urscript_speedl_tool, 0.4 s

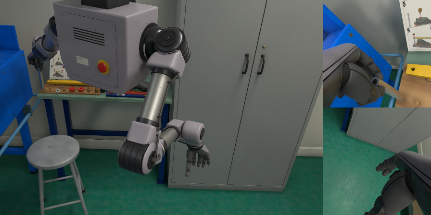R 163 844 923, -7 96 -29, 43 29 86, 96, tips 15 -12 123, 26 105 124, 5 106 125, -16 106 122, -40 102 103. L -726 754 1685, 0 100 0, 70 0 -71, 11, tips 15 -35 123, 22 -60 125, 5 -61 125, -11 -40 60, -27 -38 55. Base. Camera 1691, 2 51 86, 100 -4 0

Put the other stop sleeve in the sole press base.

speedl(in_tool([0.000, 0.000, 0.000, 0.00, 0.00, 0.00]), a=5) # right
rq_move(0) # right
set_thumb([0.000, 0.000, 0.000]) # right
set_index([0.000, 0.000, 0.000]) # right
set_middle([0.000, 0.000, 0.000]) # right
set_ring([0.000, 0.000, 0.000]) # right
set_little([0.000, 0.000, 0.000]) # right
speedl(in_tool([0.001, -0.001, -0.076, 0.00, 0.00, 0.00]), a=5) # left
rq_move(255) # left
set_thumb([0.001, -0.002, -0.002]) # left
set_index([0.000, -0.001, 0.000]) # left
set_middle([0.000, 0.000, 0.000]) # left
set_ring([0.000, -0.005, -0.006]) # left
set_little([0.000, -0.003, -0.009]) # left
set_base([0.000, 0.000, 0.000])
